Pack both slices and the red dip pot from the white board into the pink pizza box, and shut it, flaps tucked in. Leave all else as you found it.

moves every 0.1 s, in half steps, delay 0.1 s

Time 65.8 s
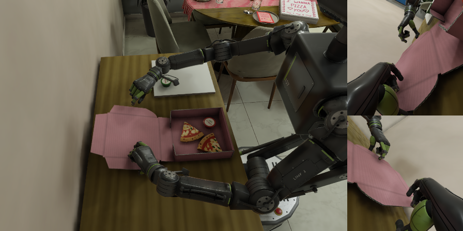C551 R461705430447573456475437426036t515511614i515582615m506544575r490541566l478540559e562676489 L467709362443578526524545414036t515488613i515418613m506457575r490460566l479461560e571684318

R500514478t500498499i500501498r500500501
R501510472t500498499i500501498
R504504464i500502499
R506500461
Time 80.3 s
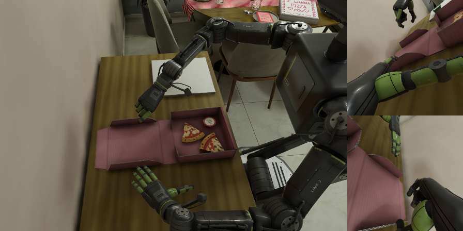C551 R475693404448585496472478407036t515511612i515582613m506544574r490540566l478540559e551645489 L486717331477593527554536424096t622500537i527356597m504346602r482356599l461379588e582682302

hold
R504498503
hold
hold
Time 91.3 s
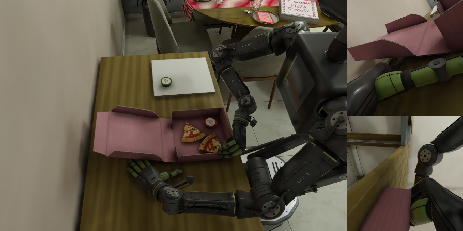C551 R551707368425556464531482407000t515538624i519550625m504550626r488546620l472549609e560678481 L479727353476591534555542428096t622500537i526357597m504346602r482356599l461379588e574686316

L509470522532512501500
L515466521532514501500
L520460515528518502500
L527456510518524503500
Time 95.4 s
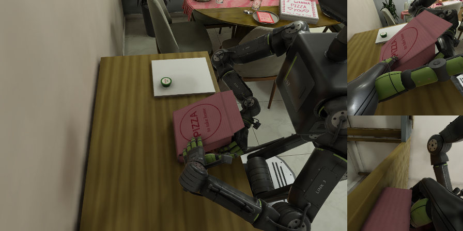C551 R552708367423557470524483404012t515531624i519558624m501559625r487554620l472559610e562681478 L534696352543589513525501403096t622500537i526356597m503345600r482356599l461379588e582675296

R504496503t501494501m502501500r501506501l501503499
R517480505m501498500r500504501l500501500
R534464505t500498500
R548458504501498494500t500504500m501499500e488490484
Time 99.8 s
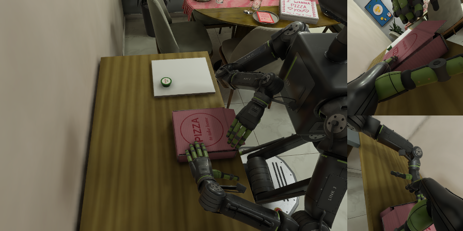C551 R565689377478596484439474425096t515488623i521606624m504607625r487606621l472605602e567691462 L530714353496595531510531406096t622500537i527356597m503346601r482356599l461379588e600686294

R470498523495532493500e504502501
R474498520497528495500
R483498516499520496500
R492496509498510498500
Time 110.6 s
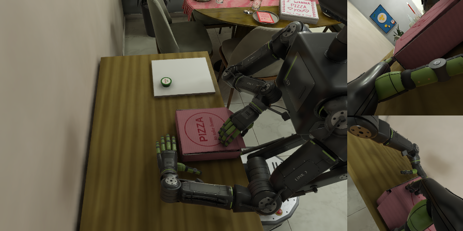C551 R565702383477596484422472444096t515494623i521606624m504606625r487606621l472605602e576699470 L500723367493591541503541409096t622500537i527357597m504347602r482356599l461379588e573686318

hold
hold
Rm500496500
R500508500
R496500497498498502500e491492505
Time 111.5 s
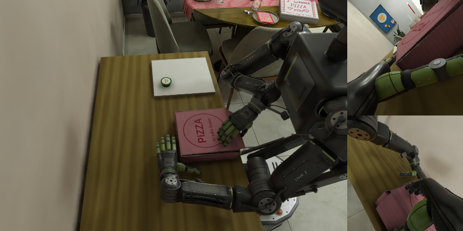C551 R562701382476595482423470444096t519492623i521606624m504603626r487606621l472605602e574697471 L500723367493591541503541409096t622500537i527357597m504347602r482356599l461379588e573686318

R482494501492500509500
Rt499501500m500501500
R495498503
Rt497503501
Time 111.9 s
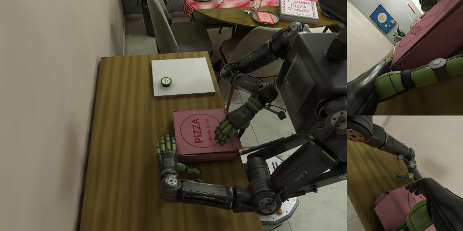C551 R560700382472594479424465445096t521490623i521606624m504606625r487606621l472605602e574697473 L500723367493591541503541409096t621500537i526357597m504347602r482356599l461379588e573686318

Rt496503501
Rt495503501
hold
Rt495503500
Rt494503500
R498498502499500504500
Rt494503500
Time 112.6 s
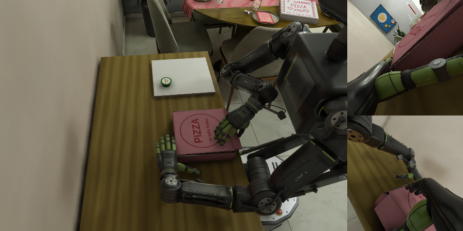C551 R560700382472594479424465445096t519490623i521606624m504606625r487606621l472605602e574697473 L500723367493591541504541409096t621500536i526357597m504347602r482356599l461379588e573686318

hold
Rt494504501
hold
hold
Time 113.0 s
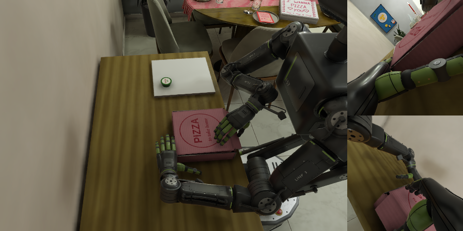C551 R559700382471594479424465445096t517490622i521606624m504606625r487606621l472605602e575697473 L500723367493591541504541409096t621500536i525357597m504347602r482356599l461379588e573686318

hold
Rt495504500
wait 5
Rt496504501
hold
hold
hold
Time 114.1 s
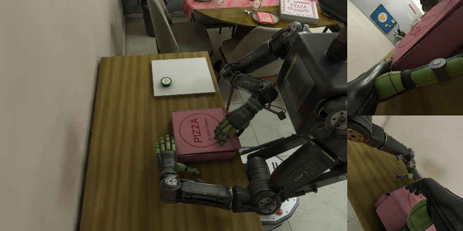C551 R559700382471594479424465445096t515490623i521606624m504606625r487606621l472605602e575697473 L500723367493591541504541409096t621500536i525357597m504347602r482356599l461379588e573686318

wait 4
Rt497504501
R498500500500502502500
R493500495497506504500
R487498492497508504500
R483492493497506506500t499505500
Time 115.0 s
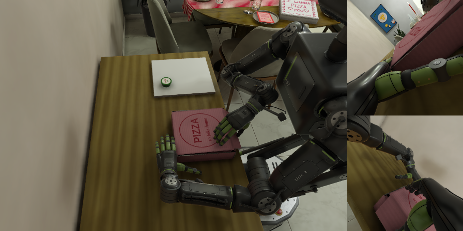C551 R558700381470593479423464448096t514487622i521606624m504606625r487606621l472605602e575697471 L500723367493591541504541409096t621500536i524357597m504347602r482356599l461379588e573686318

R482490497497504506500t499505500
Rt497506501
Rt495507501
hold
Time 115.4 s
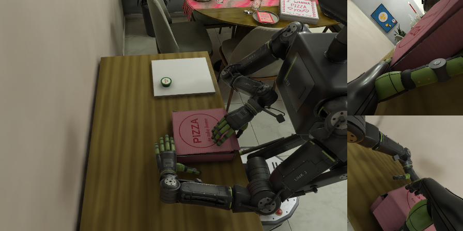C551 R557699380469593479422462450096t517486621i521606624m504606625r487606621l472605602e575697470 L499723367494591541505541409096t621500536i523357598m504347602r482356599l461379588e573686318

R496496501499500504500t494508502 L506498503
hold
hold
Rt494508502
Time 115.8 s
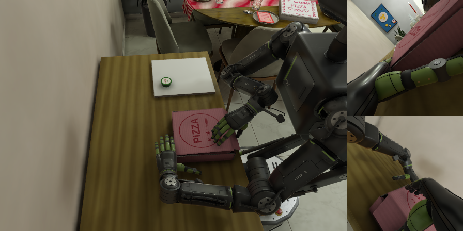C551 R557699380468592479422462450096t516485622i521606624m504606625r487606621l472605602e575697470 L499723367494591541505541409096t621500536i523357598m504347602r482356599l461379588e573686318

hold
hold
Rt495508501
hold
hold
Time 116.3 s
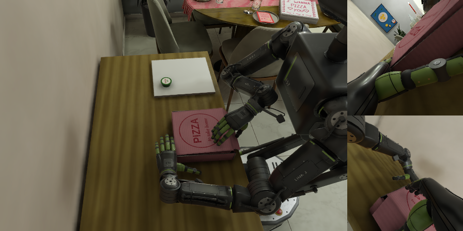C551 R557699380468592479422462450096t514486622i521606624m504606625r487606621l472605602e575697470 L499723367494591541504541409096t621500536i523357598m504347602r482356599l461379588e573686318

Rt494507501
Rt495506501
Rt496506501
hold
hold
Rt497506501
hold
hold
Rt497506501
hold
Rt498506501
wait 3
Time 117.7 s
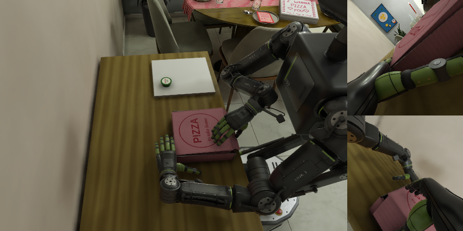C551 R556699380468592479422462450096t515487622i521606624m504606625r487606621l472605602e575697470 L499723367494591541505541409096t621500536i523357598m504347602r482356599l461379588e573686318

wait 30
R494498501
R492500501
R490500500
R488500500
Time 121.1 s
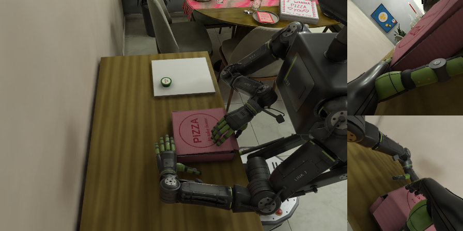C551 R556699380468592479422462450096t515487622i521606624m504606625r487606621l472605602e575697470 L499723367494591541505541409096t621500536i523357598m504347602r482356599l461379588e573686318

hold
R493498503
hold
hold
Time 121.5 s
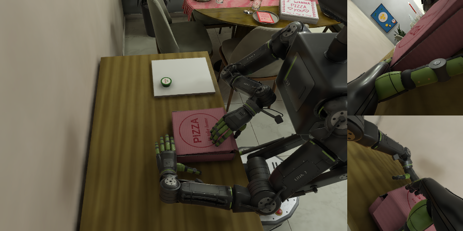C551 R555700380468592479422462450096t516487622i521606624m504606625r487606621l472605602e575697471 L499723367494591541505541409096t621500536i523357598m504347602r482356599l461379588e573686318

hold
hold
Rt496506501
hold
hold
hold
Rt495506501
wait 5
Rt495506501
hold
hold
hold
hold
Rt495506501
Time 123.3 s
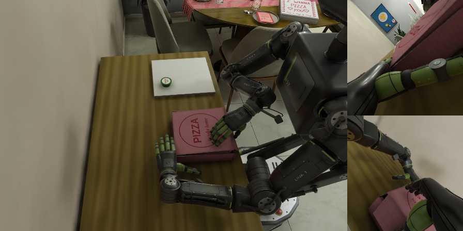C551 R555700380468592479422462450096t515487622i521606624m504606625r487606621l472605602e575697471 L499723367494591541505541409096t621501536i523357598m504347602r482356599l461379588e573686318

hold
hold
hold
hold
hold
Rt495506501
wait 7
Rt495506500
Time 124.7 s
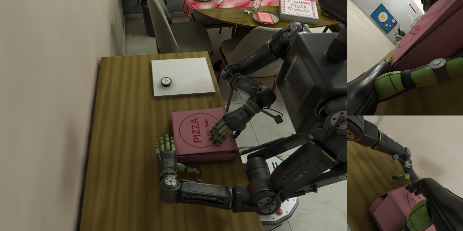C551 R555700380468592479422462450096t515487622i521606624m504606625r487606621l472605602e575697471 L499723367494591541505541409096t621501536i523357598m504347602r482356599l461379588e573686318

hold
hold
Rt496506501
Rt497504501
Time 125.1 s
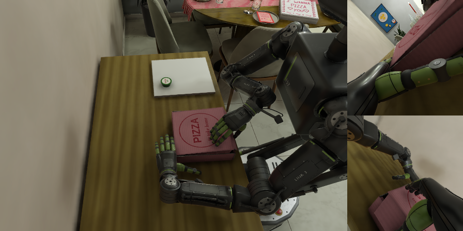C551 R555700380468592479422462450096t514488622i521606624m504606625r487606621l472605602e575697471 L499723367494591541505541409096t621501536i523357598m504347602r482356599l461379588e573686318

hold
Rt498505501
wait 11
R494488499
R490478498500502502500
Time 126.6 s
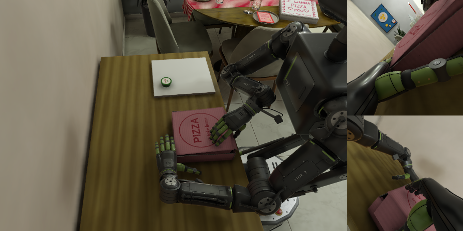C551 R555699380468592479422462450096t515488622i521606624m504606625r487606621l472605602e574697471 L499723367494591541504541409096t621501536i524357598m504347602r482356599l461379588e573686318

R488474498500502500500
R488474498500500498500e480484489
R488474500
R490476500502500500500
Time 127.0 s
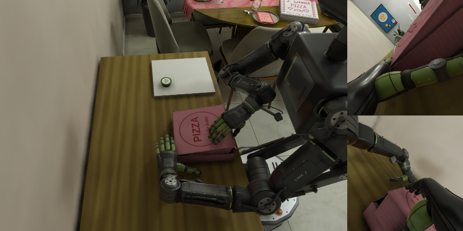C551 R553695379470593480421464450096t515488622i521606624m504606625r487606621l472605602e571695468 L499723367494591541504541409096t621501536i524357598m504347602r482356599l461379588e573686318

R494484501
R496492501500500500500
R498496502
hold
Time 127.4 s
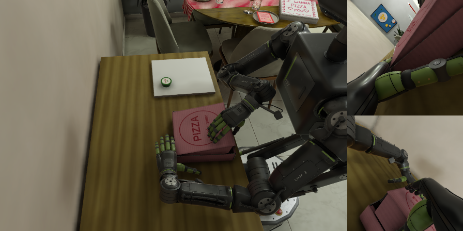C551 R552693379471594481421465450096t515488622i521606624m504606625r487606621l472605602e570694467 L500723367494591541504541409096t621501536i524357598m504347602r482356599l461379588e573686318

hold
hold
hold
hold
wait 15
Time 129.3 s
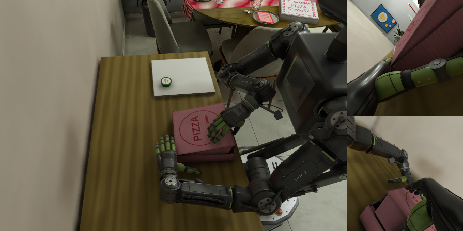C551 R552693379470594481421465450096t514489622i521606624m504606625r487606621l472605602e570694466 L500723367494591541504541409096t621501536i524357598m504347602r482356599l461379588e573686318

hold
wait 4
R488498500500500500500
R478500498503502496500
R478504498505502493500
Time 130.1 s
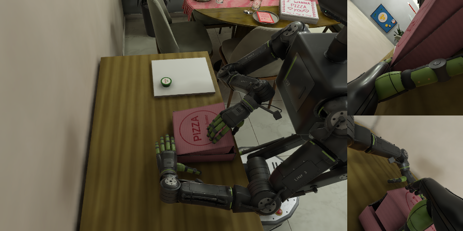C551 R551693379471594482421466450096t514489622i521606624m504606625r487606621l472605602e570694466 L500723367494591541504541409096t621501536i524357598m504347602r482356599l461379588e573686318

R484508497506500491500
R488512498508500489500
R492516497510500485500
R498516498511500484500t499504500
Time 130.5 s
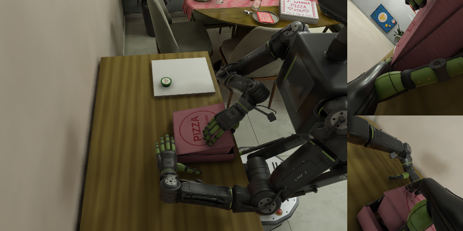C551 R548697378481598489417478448096t514489622i521606624m504606625r487606621l472605602e568692464 L500723367493591541504541409096t621501536i524357598m504347602r482356599l461379588e573686318

R504512499511500484500
R506510501511500484500
R504508501511500484500
R502506500508500487500i500497501m500496502
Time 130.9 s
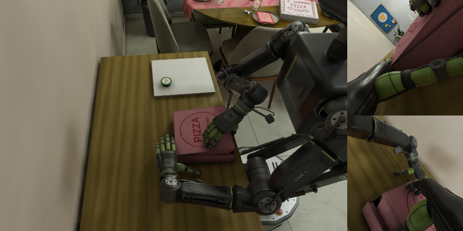C551 R550698378490599494416489448096t516490622i521608623m504609624r487606621l472605602e567692460 L500723367494591541504541409096t621501536i525357598m504347602r482356599l461379588e573686318

Rm500495502
Ri501496501
Rm501494503
Ri501496502
Rm501493503
hold
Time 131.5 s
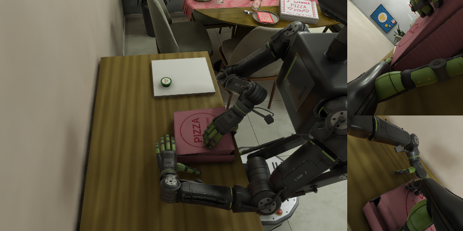C551 R550698378491599495415489448096t516490622i521606624m503609625r487606621l472605602e567692459 L500723367493591541504541409096t621501536i525357598m504347602r482356599l461379588e573686318

Rm502492502
Ri500497501
hold
Rm502491502
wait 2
Rm502490502
Rm502490501
hold
Rm502489501
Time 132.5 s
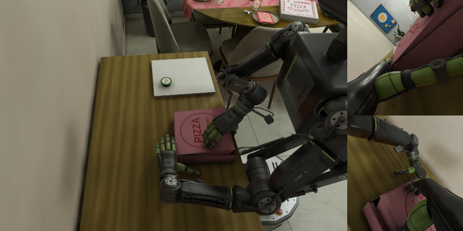C551 R550698378491599495415489448096t516489622i521605624m504608625r487606621l472605602e567692459 L500723367493591541504541409096t621501536i525357598m504347602r482356599l461379588e573686318

Rt496503501
Ri500498500
Ri500498500m501489502
Ri500498500
Ri500497501m501489502
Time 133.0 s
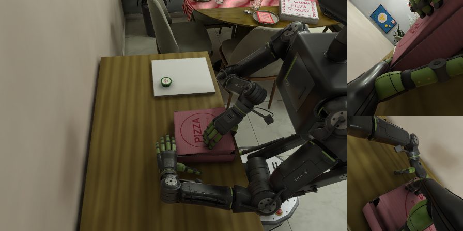C551 R550698378491599495415490448096t516488622i521604624m504607625r487606621l472605602e567692459 L500723367493591541503541409096t621501536i526357597m504347602r482356599l461379588e573686318

Ri500496501
Ri499494502
Ri499493502
Ri499492502
Ri500491502m502489502
Ri500491502
Ri500491502
Ri500490502m502489502
Rt498501501i500495502m500500501
Rt499495499i500501500m499500500
Rt498497500m500501500
Rt497493497i500499500m500499500
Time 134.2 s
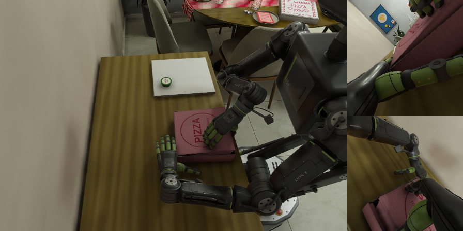C551 R550699378492600495415491448096t515484622i521602625m504606625r487606621l472605602e567692459 L500723367493591541503541409096t621501536i526357597m504347602r482356599l461379588e573686318

Rt498492496
Rt499491495i500501499
Rt500494497
hold
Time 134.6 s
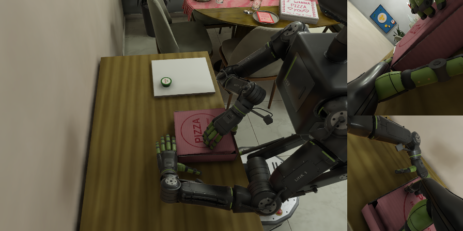C551 R550699378493600496415492447096t513475617i521599626m504606625r487606621l472605602e567692459 L500723367493591541503541409096t621501536i527357597m504347602r482356599l461379588e573686318

hold
hold
R500502498506500491500e483480495
R499504496511502484500e470466487
